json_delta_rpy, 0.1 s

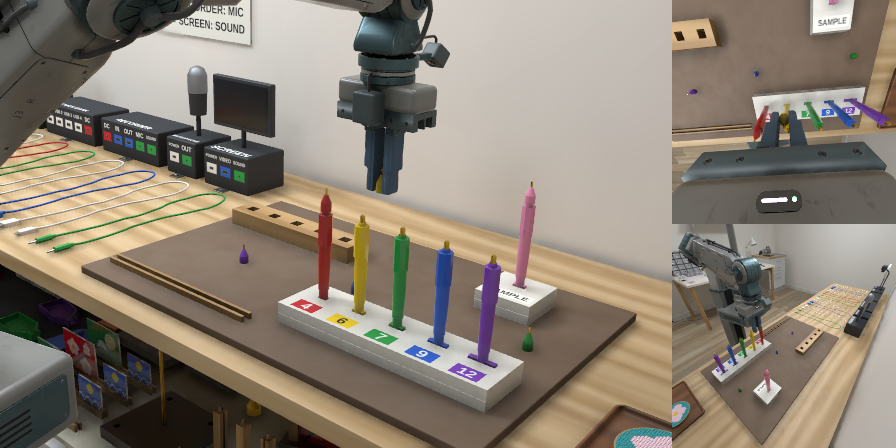R 451 -366 998, 0 0 -100, -23 -97 0, 13. Camera -398 -722 1281, 84 41 -35, 45 -89 3

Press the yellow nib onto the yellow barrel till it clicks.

{"arm": {"position": {"x": -8.9, "y": 1.0, "z": -1.6}, "grip": 0.00}}
